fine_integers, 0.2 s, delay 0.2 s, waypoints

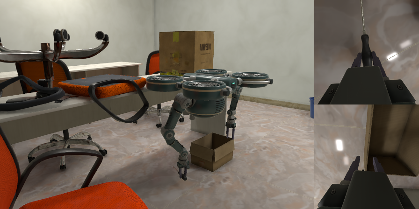R 62 -471 239, 0 0 -100, 100 5 0, 40. L 104 89 71, 15 -17 -97, -32 -94 12, 30. Camera -1031 1351 1075, 72 -64 -25, -67 -74 -1
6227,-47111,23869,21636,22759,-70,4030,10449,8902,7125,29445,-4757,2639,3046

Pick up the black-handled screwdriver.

6290,-47091,23864,21777,22612,23,4030,10169,9101,7192,28819,-8022,2641,99
